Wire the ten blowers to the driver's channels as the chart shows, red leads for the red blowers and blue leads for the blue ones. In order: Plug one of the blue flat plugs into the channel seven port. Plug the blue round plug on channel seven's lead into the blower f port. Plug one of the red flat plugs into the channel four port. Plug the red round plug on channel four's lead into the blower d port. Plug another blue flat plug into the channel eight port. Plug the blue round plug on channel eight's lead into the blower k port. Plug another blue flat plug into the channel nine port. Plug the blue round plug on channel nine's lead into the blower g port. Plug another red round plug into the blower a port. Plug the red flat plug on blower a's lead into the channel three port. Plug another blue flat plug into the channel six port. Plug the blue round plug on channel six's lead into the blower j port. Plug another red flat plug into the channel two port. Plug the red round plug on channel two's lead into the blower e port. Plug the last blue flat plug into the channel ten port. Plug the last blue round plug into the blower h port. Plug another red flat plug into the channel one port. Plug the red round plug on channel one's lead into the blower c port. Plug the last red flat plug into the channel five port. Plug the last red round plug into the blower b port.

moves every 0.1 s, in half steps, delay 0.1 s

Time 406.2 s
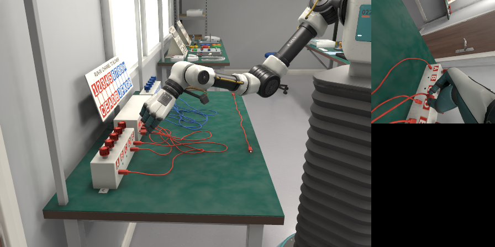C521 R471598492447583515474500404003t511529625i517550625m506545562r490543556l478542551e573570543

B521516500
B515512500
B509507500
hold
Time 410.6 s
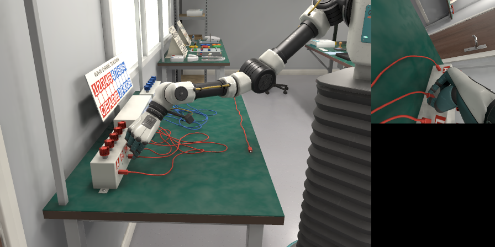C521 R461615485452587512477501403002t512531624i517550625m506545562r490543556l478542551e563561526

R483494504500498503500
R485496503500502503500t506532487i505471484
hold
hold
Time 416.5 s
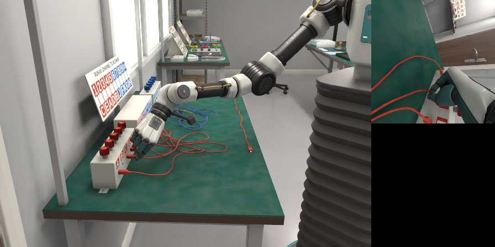C521 R463616486444583504493500400000t516541625i517551626m506543565r490540558l479540553e564564532

Rr500501499l500501499
Rm500501499
Rr499502499
hold
R481492505t500519493i503483493
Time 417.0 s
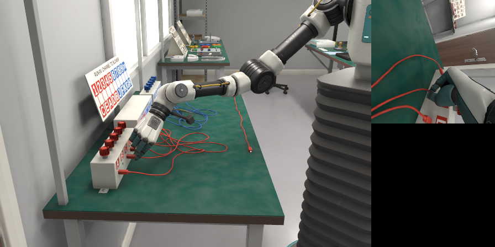C521 R463616486445583503494500400000t517541625i517551626m506545563r490542556l478542551e563563531

R476490506i503482492
R474488507t500519492
hold
hold
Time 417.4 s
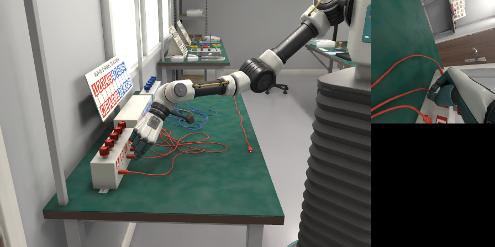C521 R463616486446584503494500400000t517541625i517551626m506545563r490542556l478542551e563562531

hold
R471486507
R470486508
R470484508
R470486508
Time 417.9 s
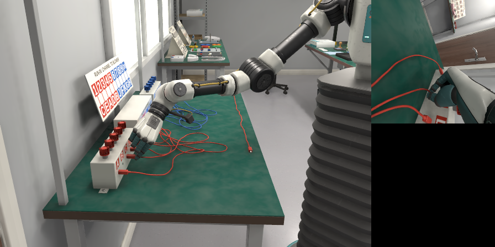C521 R463616486446584503494500400000t517541625i517551625m506545563r490542556l478542551e562562530

hold
R470488508
R472488508t500518493i503484493
R489494504t499516494i502486494
R503496500t500515495i503487495
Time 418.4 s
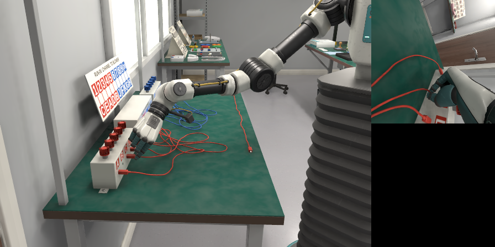C521 R463615486446584503494500400000t517541625i517551625m506545563r490542556l478542551e562562530

R506498499t500510497i502492497m500500502r500500502l500499501
Rt498499499i499502499m500498507r500499504l501498503
Rt497492500i497509500m500500508r500498508l501498507
R503494500t498491500i498510500m500501507l500499504
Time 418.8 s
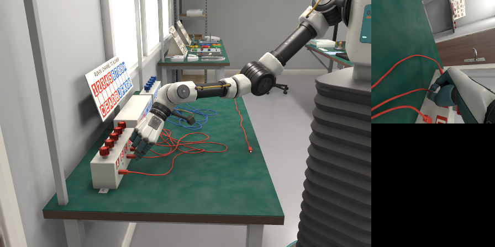C521 R463616486444583504493500400000t517541625i518551625m506544565r490542558l478541552e565565533

Rt498491500i498509500m500500505
Rt499496500i499504500m500499504r500500502l500500502
Rt500499500i500501500m500500502r500500502
Rt501499500i500502500m500500501
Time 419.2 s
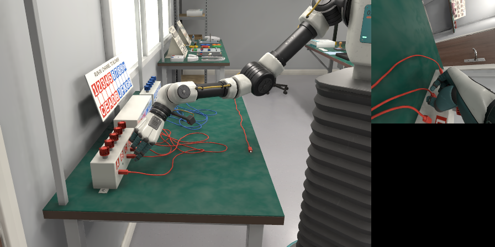C521 R463616486444583504493500400006t515532624i515561625m506544574r490540564l478540557e565565533

R504488498l501500501
R506478499t500499500
R507466501l501500501
R507458501
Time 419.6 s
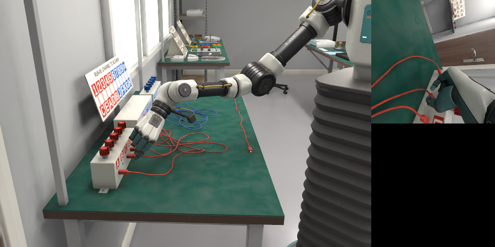C521 R463613486444583504493500400007t515531624i516563625m506544575r490540566l479539559e565565533

R508454499
R508456499
R506470499
hold
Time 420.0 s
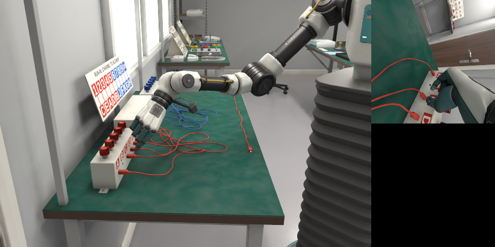C521 R465605486444582504493500400007t515531624i516563625m506544575r490540566l479539559e566566536

hold
hold
R517496511500508500500t500497500i499503500
R529496524500516500500
R543498539500522500500
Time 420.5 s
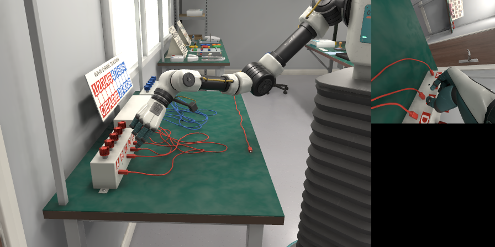C521 R465604487444583505491500400008t515530625i515564625m506544575r490540566l479539559e567567537

R552498546500528500500
R560500553500534500500
R562498557500538500500
R565500559500540497500
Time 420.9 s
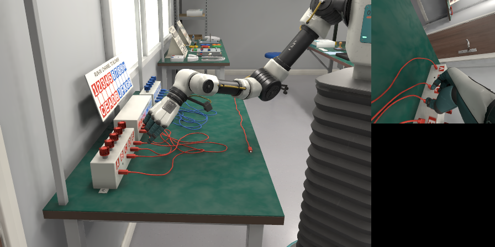C521 R476605497446583516471500404012t515528625i515566625m506544575r490540566l479539559e577575548

R565500559500540497500
R564500561500540500500
R564500561500540500500
R565500562500540500500
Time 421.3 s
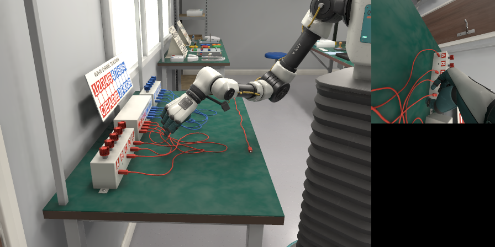C521 R489605511454583530445500416012t515528625i515566625m506544575r490540566l479539559e588579560

R564500561501540498500
R564500561501540498500
R564500561498540499500
R564500561498538499500
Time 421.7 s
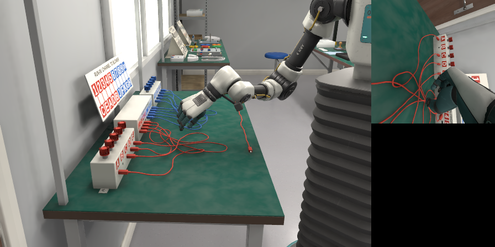C521 R503606525465584542423500436012t515528625i515566625m506544575r490540566l479539559e598580570

R562500563501538498500
R562500563501540498500
R561502561500540500500
R562502560500540500500
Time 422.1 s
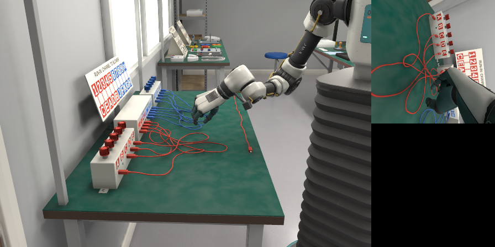C521 R517606539478584549408500460012t515528625i515566625m506544575r490540566l479539559e606577580

R562502560500540497500
R558500559500538497500
R553500555501534498500
R544500544501528498500
